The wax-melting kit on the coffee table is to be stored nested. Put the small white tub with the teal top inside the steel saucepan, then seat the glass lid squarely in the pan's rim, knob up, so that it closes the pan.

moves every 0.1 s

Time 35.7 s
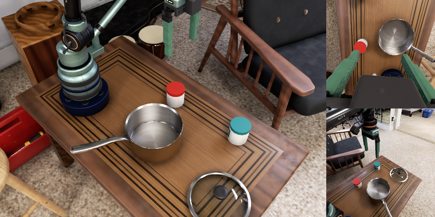C549 R510619405499600500431500428080

hold
R504504500500499500500
R509510499500497500500
R517519498500495500500
R526528497500493500500
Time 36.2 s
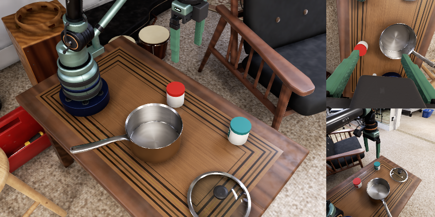C549 R515624405499600500434500425080

R532535497500491500500
R535538496500491499500
R536540496500491499500
R536540496500491499500
R536541496500491499500
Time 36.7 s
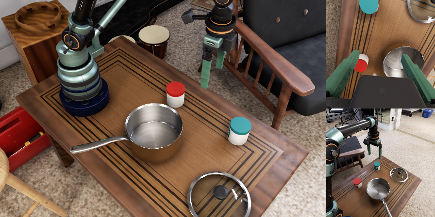C549 R533645403499600501448500415080

R536541496500491499500
R535542496500491499500
R533543496500492499500
R532543497499493499500
R531544497499493498500
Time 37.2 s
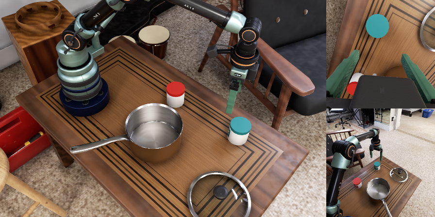C549 R550668401499600500461500408080

R528544497499494499500
R524544497500495499500
R517538498500496499500
R509528499
R504516499500499499500
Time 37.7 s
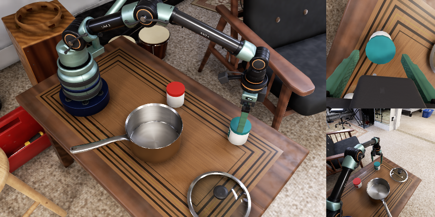C549 R559687400500600500467500405080

hold
R501501500
hold
R500500500
R500503500
R500509500
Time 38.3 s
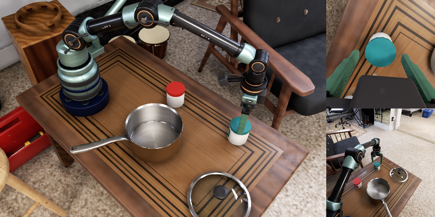C549 R559689400500600500468500405080

R501518500
R500524500
R500524500
R500520500
R501512500
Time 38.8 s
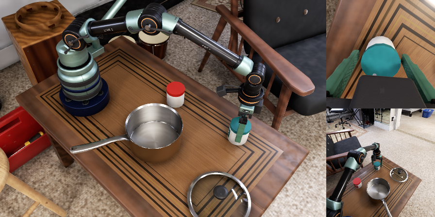C549 R559700400500600500468500405080

R500505500
hold
R500499500500500500460
R500499500500500500460
R500500500500500500460
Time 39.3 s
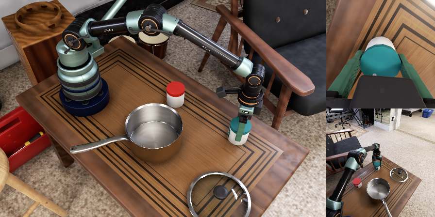C549 R559700400500600500468500405065

R500500500500500500490
R500500500500500500490
R500500500500500500490
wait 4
R500491500
R500479500
R498464500
R494454500
R484449499500501500500
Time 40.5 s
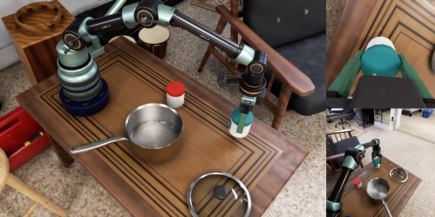C549 R558687400500600500468500405065

R474452498500502500500
R462461497500504500500
R453470497500505501500
R447480497500505501500
R444489496501506501500
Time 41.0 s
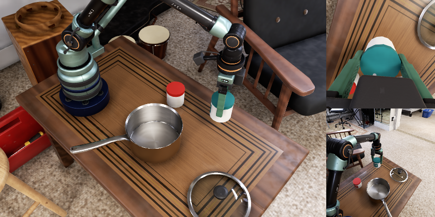C549 R538668399501600500462500408065

R442496496501507501500
R442500496501508501500
R442501496501508501500
R442502496501509501500
R444504496500510501500
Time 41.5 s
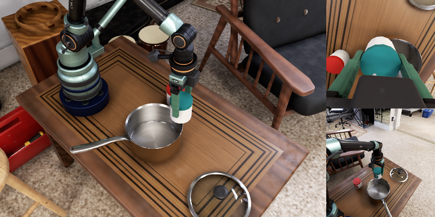C549 R508667397501600500449500414065

R449506497500510501500
R462509498500507501500
R476510498500505501500
R488507499
R496503499500501500500
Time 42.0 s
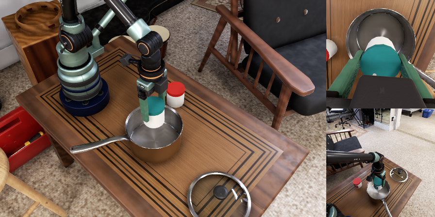C549 R491671396500600500439500421065

hold
hold
R500508501
R501519501
R501534501
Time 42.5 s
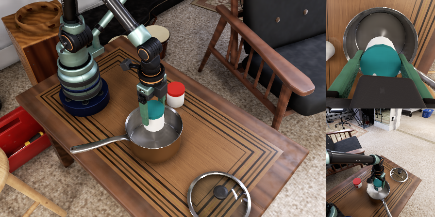C549 R491676396500600500439500421065

R501543500
R500545500
R500541500
R500530500
R500520500500500500515
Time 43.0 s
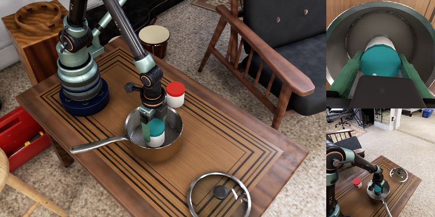C549 R491697396500600500439500421065

R500509500
hold
hold
R500500500
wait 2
R500492500
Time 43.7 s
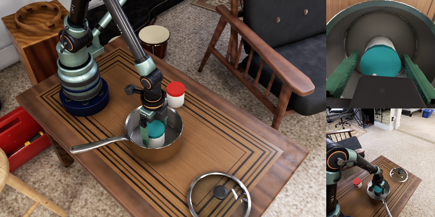C549 R491698396500600500439500421080

R500482500
R500469500
R501459499
R508456491
R516459482499501499500
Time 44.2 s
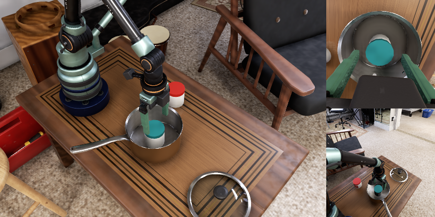C549 R493680394500600500439500421080

R525471472499502498500
R531483464499503498500
R535494461499503498500
R536499460498503498500
R536501459498502497500
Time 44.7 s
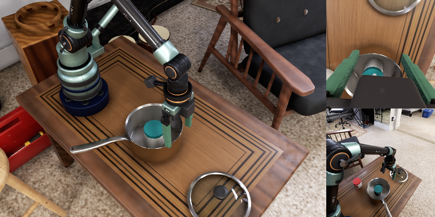C549 R510673375503600497435500424080

R536501459497502497500
R536502459497501497500
R537503459497501497500
R536509460498501497500
R534516462498502497500
